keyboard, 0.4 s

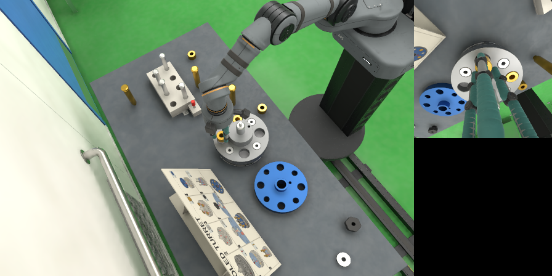R -57 1008 484, 0 100 0, -61 0 79, 37. Base. Camera 1122, -10 90 42, 99 11 0

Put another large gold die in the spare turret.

> f9 x9
